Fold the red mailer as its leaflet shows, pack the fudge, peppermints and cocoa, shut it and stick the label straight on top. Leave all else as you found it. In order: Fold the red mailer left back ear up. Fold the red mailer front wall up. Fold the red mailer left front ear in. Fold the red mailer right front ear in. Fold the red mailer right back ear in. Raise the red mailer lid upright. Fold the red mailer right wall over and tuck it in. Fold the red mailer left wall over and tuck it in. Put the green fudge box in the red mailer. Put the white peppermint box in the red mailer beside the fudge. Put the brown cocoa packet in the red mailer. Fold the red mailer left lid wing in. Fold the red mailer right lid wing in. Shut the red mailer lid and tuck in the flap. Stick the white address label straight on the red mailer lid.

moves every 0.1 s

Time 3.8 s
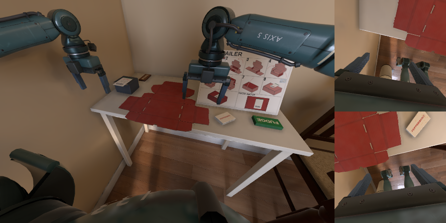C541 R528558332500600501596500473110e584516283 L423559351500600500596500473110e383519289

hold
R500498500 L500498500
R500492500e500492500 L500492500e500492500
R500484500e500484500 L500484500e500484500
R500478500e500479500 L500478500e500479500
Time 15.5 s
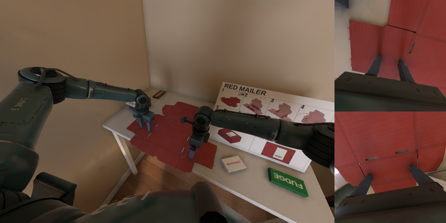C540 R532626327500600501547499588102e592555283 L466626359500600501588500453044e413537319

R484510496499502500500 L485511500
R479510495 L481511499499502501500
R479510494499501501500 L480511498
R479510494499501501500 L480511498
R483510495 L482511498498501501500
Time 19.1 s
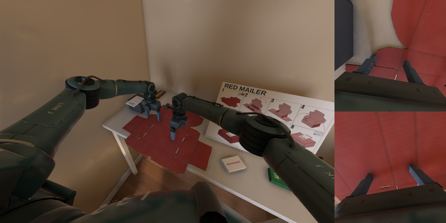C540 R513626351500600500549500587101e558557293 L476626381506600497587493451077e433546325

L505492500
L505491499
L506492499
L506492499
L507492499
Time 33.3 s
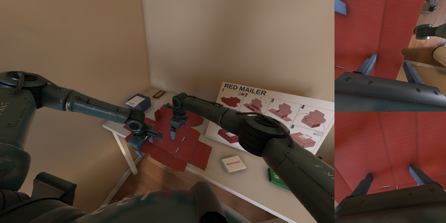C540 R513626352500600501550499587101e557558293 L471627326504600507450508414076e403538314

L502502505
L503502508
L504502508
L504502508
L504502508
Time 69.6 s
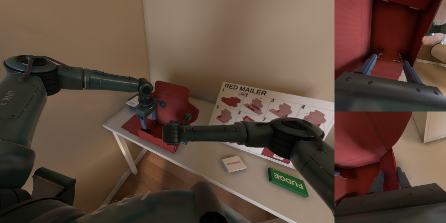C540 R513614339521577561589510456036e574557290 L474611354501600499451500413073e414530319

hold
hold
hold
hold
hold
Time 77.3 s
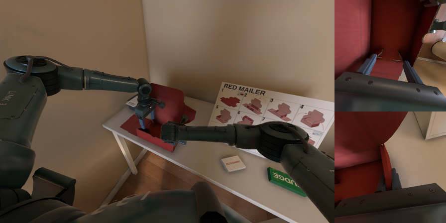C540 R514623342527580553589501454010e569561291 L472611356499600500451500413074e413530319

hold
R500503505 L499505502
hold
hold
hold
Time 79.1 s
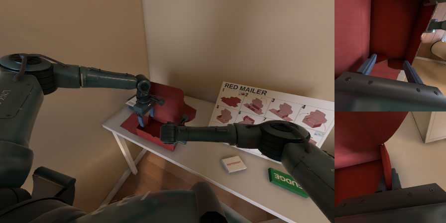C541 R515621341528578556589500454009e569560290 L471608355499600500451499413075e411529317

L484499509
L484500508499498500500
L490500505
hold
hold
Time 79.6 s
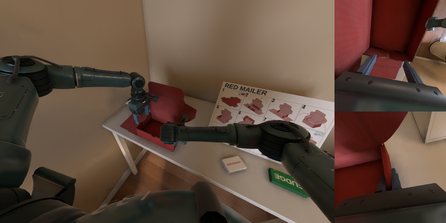C541 R515621341529578556589500455009e569560290 L464607359499600498454498411075e409530315

hold
L500507501
L500513501e506503504
L500515501499500500500
R501500501503499499510 L499515500499500501503
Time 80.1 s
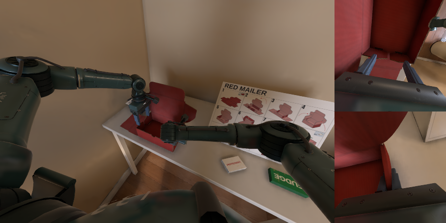C541 R515622341528580554589500454009e569560290 L465610360500600498454499411074e409530316

R501499502505499498507 L498513498499500501503
L499510499498500501503
hold
hold
hold
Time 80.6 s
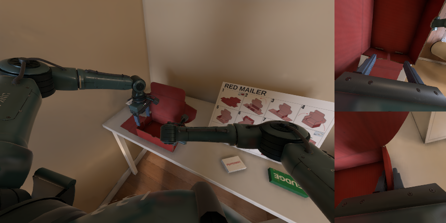C541 R515621342528577557589501454016e569560290 L465610360500600499454499411076e410531317

hold
L501511498
L503512497499500501505
L504513496
L505514495
L506515495498501500500
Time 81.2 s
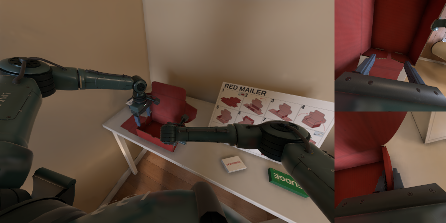C540 R515621342528577557589501455016e569560290 L466610360499600500454500411080e410531317

L506516495
L504516496
hold
hold
hold
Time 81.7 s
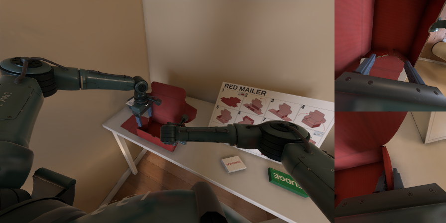C540 R515621342528577557589501455016e569560291 L467610359500600500453500412080e411531317

hold
hold
R501503500500500499484
hold
hold
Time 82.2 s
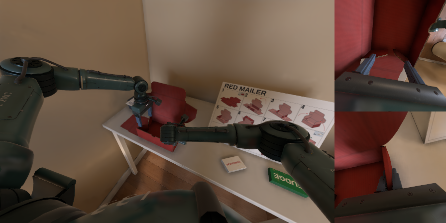C540 R515621342529577557589501454009e569560291 L467610359500600500453500412080e411531317

hold
hold
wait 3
R501507501500499500505
R501511502
R502516502
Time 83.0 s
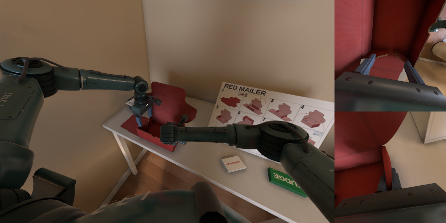C540 R515621342529577557589500454009e569560291 L467611359500600501453500412080e411531318

R503520502
R503523503
R503525503500498499505
hold
R504524504
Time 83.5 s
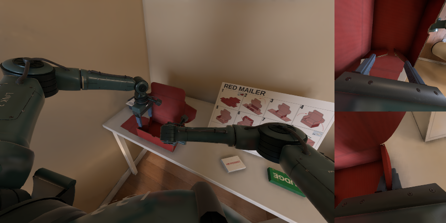C540 R515623342528578555589500454010e569562291 L468611360499600500453500412080e411531318

hold
hold
hold
L499515499498500500500
R504521505503499498490 L499510499
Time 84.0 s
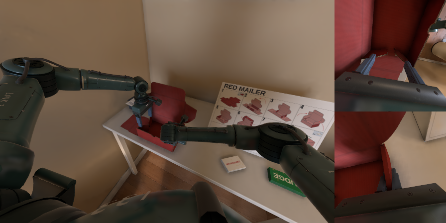C540 R515623342528579555589500454009e569562291 L468611360500600500453500412080e411531318

R504515505e498502500 L498497499498499500500
R504509505 L498487500
R504502505 L499487502500499500497
R506498504 L499495501499496500464
R511497501503499499500 L495500502499484499500
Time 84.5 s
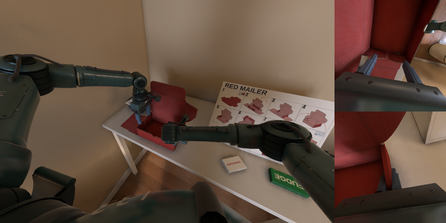C541 R516622342528577557589500455009e570560290 L466606358500600498459498409067e410529316

R515499498501498499500 L491501502499474499500e495497497
R516500497 L489501502498470499500e493498496
R515501497500499500500 L489501503498469498500e493498496
R515501497500499500500 L489502502498469498500e492501496
R515500497500498500500 L489501503498469499500e493500496
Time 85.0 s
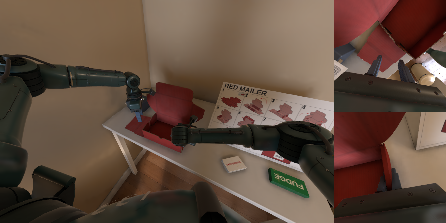C541 R525622340527577558591500458009e578558288 L461607359505600496515495401045e406529314

R515500497 L489501503498470499500
R515501497500499500500 L490501503498470499500
R515501498500499500500 L491503503498470499500
R515501498500498499500 L492506503498470499500
R515501497e514494495 L494513504497469499500
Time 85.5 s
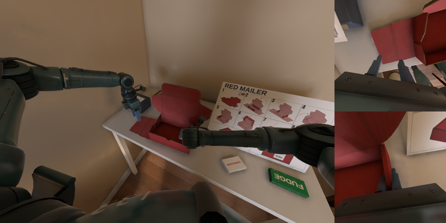C541 R532622339525577559592500460009e587557285 L456608361509600496563491423045e402530312

R513502497500499500500 L496520504497470499500e502505502
R507506499 L498525505496470499500e505507504
R502509499 L499523505496474499500e505509504
L499514503498485499500
R501508499 L500504501
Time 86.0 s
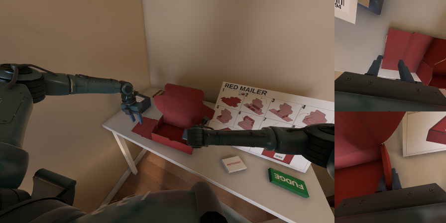C541 R536622338524578557592500461009e590556283 L455618363513599495591486462045e404533313

hold
hold
hold
L501512502
L502523504
L502522503
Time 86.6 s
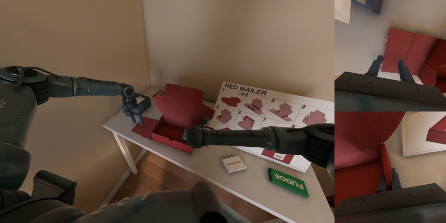C541 R536622338524578557592500461009e590556283 L455623364513599495591486461045e405536314

L501513501
L501506501
hold
hold
L503504499
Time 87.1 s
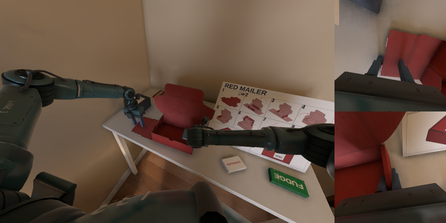C541 R536622339524578557592500461009e590556284 L455626364512599495591487461045e406537315

L506503498
L509502497
L510501496e500507501
L508497497
L507492497
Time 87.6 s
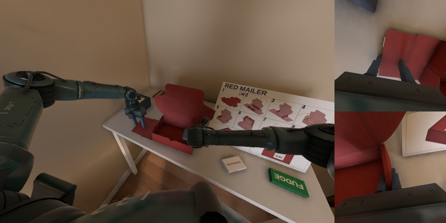C541 R536622338524579557592500461009e591556283 L457625363511599496591488461047e406538315

L507488498
L508486497
L511486496
L513486495
L514487494
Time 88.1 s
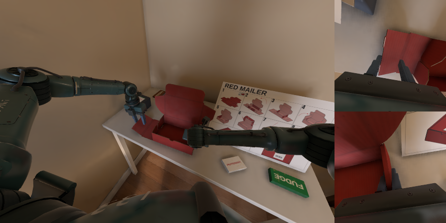C541 R536622338524579556592500461009e590556283 L459619363511599496591488461047e405535314

L516488493
L517490493
L513493495499500498460
L496498502499500497460
L479503509498500497460e491503495
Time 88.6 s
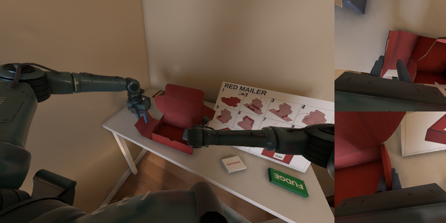C541 R536622338524579556592500461009e590556283 L463613361513599495591486461032e405534314

L471507513498500497468e490504494
L472509513498500496500
L476515510498500496500
L482520508498500496500
L491522505499500497500
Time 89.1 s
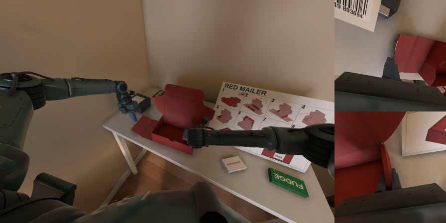C541 R536622338524579557592500462009e590556283 L449620367521597491590478462000e401539312

L498521502
L500513500
hold
hold
hold
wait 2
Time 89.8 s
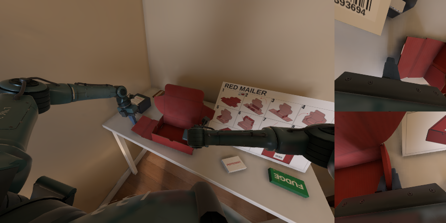C541 R536622338524579557592500462009e590556283 L448626367522597491589477462000e402542313

L501501501
hold
L500500501
hold
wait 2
L506501496498500496500
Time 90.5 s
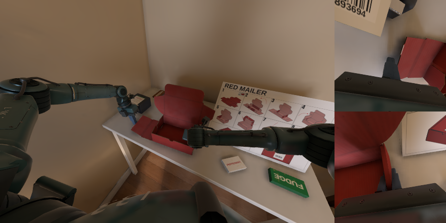C541 R536622338524579557592500462009e590556283 L449625367522597491589476462000e402542313

L512500492497499492500
L516500491495499489500
L520499491494500486500e500508500
L528501487493501483500e501510500
L533501486492501482500
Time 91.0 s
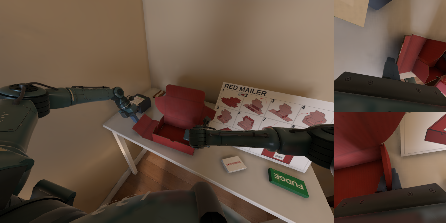C541 R537623338523579557592500462009e591556283 L458624362546587482580451466000e400545312

L529499488492501483500
L515491495493500484500
L510486496494500486500
L509484497495500489510
L511481497498500494507
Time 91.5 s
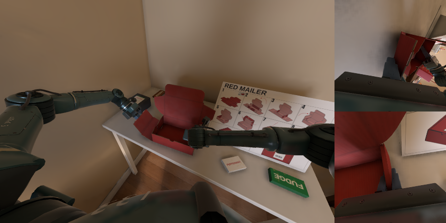C541 R536622338523579557592500462009e591556283 L466619359565571473566430472000e401551311

L514481496499500498517
L516485496
L514491497500500500528
L512495498e502494502
L510498499500500500522
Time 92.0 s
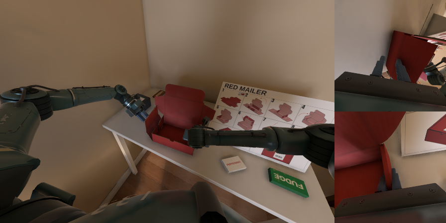C541 R536623338524579557592500461009e591556283 L473612357566570473565429472036e400548311

L509499499
L510499498500500500516
L512498498
L514496496500500499505
L517495494
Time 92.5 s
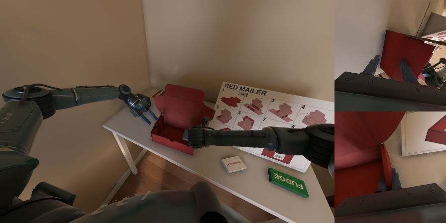C541 R536623338524579557592500462009e591556283 L479610355566570473564429472057e402548312

L520494493
L521497492
L520502492501500501500
L514506495506499504500e502493502
L506509499511499506495e499488500
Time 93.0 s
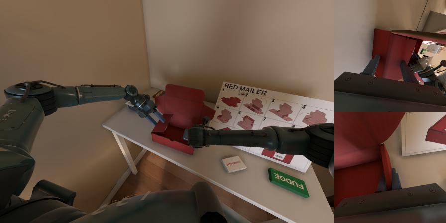C541 R536622338524579556592500462009e591556283 L489609352564573477566431470058e404545314

L502510501514499508500
L500510501515499508500
L500510502515498508500
L500509503515498507495
L501509504515497507500
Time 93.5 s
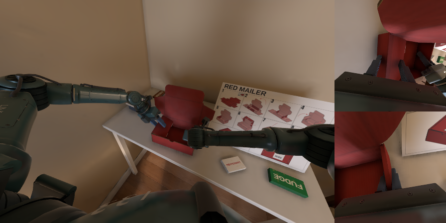C541 R536623338523579557592500462009e590556283 L489614352554584501576452456048e402540313

L501509504514497507500
L501508504514497507500
L501508505514496507495e508495504
L501508505514495507500e505507503
L502508505514494507493e503513503
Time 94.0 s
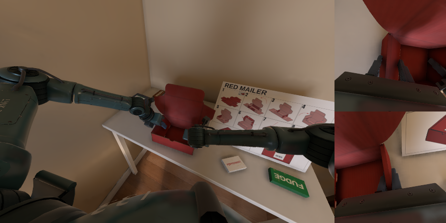C541 R536622338524579556592500462009e591556283 L490618355540586531585478452040e405535315

Re496504501 L501508506514494507500e506515504
L502508506514494506500e509514506
L502508506514493506500
L501507506512493505490
L498504506507496503486
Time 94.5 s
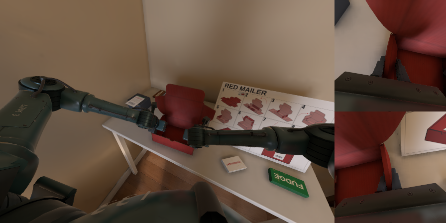C541 R537623338524579556592500461009e591556283 L490620358525579557592499461027e410543317

L497502504502499501490
L494501504500500500490
L491500505500500500490
L492500505500500501490
L495501504501500502490
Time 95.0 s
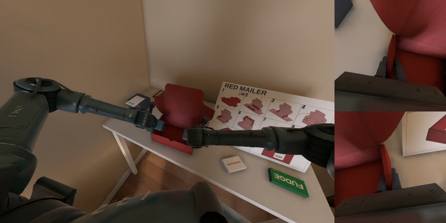C541 R536622338524579557592501461009e590556284 L488620358526578556592497461018e407543316

L497501504501500502490
L498502503500500502491
L498502503500500502492
L499502502501500502493
L500502501501500501495
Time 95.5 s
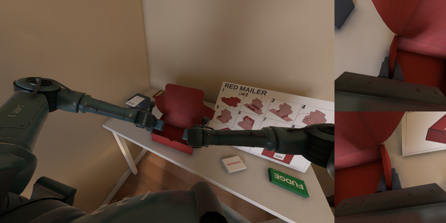C541 R536622338524579557592500461009e590556284 L487620359525578557592499461010e407543316

L500502501500500501495
L500502501500500500495
L500502501500501500505
L500505501
L500509501
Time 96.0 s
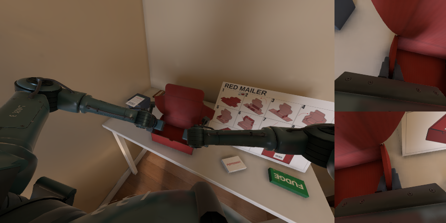C541 R536623338524579556592501461009e590556284 L487620359524578557592500461009e408543316

L500512501
L500516500
L500518500
L500520500
L500521500e505507502
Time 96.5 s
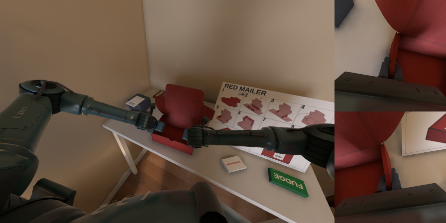C540 R536623339524579556592501460009e590556284 L487622360524578558592500461010e408545317

L500523500
L500524500
hold
hold
R500502502499500500500 L500502502500500500500
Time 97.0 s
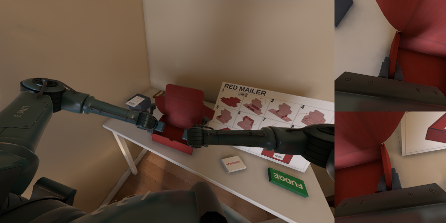C540 R536623339524579556592500460009e590556284 L487623359523580556592501461009e410544318

hold
L501502503
R500502501501500500500
hold
R500501501500500500500 L500501501500500500500
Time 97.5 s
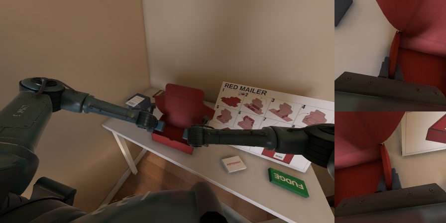C541 R536623338523580555592501460009e590556283 L487623359523580555592500461009e409543317

hold
hold
R500500500
R500500500500500500500 L500500500500500500500
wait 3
R500500500500500500517 L500500500500500500517
hold
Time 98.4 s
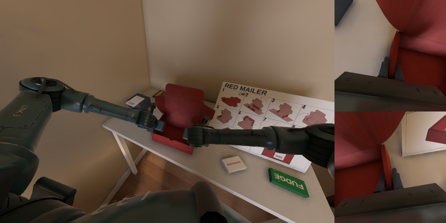C541 R536622338523580556592501460019e590556283 L487623359523581555592500462015e409543317

hold
hold
hold
hold
R497495493498500501540 L498503495502501499540
R494486486496500501540 L495501489501501499540
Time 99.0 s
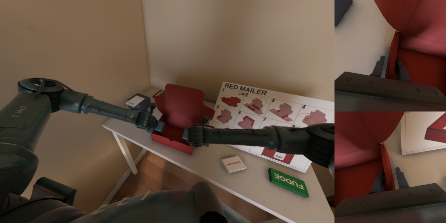C541 R535622337523581554592501460031e591555283 L487623358523580555592500461031e409544316

R492473480494499502540 L491488481496500501540
R492465477492496502537 L488472480494499502534
R498472479490487500500e514477495 L480469491493499503500
R505484486488477498500 L471475505491499504500
R510494492488472496500 L466483518489499504500e482481486
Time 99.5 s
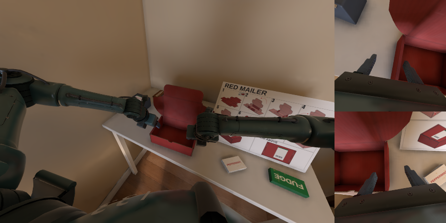C541 R534608326511590542599494485077e597546281 L475610353518588544593499462074e399535310

R512498494489471496500 L465489526489499504500e489486490
R512499494489471496500 L464491529490499504500
R513500493489470496500 L462491529489498505500
R513498494490471496500 L464491527490498504500
R514499494490471496500 L467492525491499504500
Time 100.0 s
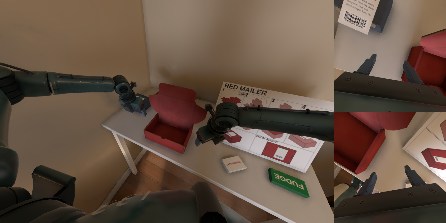C541 R541607322500597526591489541077e606540274 L455605368511596525594498465074e395531307

R514499493489470496500 L475494519493499503500
R515499492489470496500 L485497512496500502500
R520499490490471496500e507493493 L493499505498500502500e501502501
R526500487490472496500 Le502497501
R538502482491476496500
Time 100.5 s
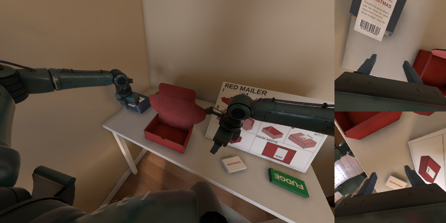C541 R553606316498600505555497583077e611538269 L450603373508598519594499465074e397531308

R549504477493482497500
R554505473496490499500
R554507473499498500500e529501452
R554507474e524500452
R553506474500502499500
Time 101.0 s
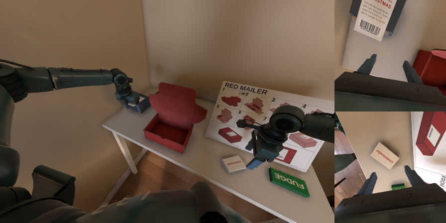C541 R580609303500600500545500589077e626538246 L450603373508598519594499465074e397530308

R553507474
R553508474500502500500
R552507475 L500500501
R548506477
R536504483499501499500
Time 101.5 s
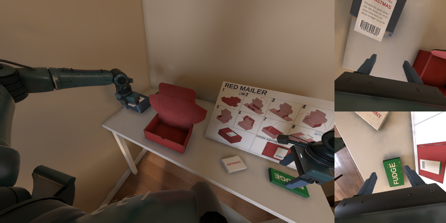C541 R611613288500600500548500588077e632541220 L450603373508598519594499465074e397530308

R522502489
R510501495
hold
hold
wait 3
R500500500 L499500499
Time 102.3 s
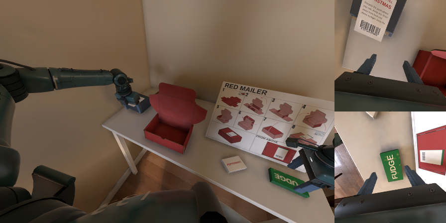C541 R615613286500600500548500588077e632541215 L450603373508598519594499465074e397530308

hold
R501500499 L500500500
hold
R500500500
R500501501
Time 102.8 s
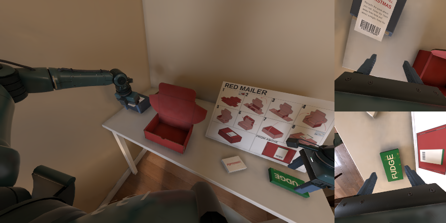C541 R615613286500600500548500588077e632541215 L450603373508598519594499465074e397530308

R504510502
R508519502501501500500
R507520502e501500505
R503517501
R500515501
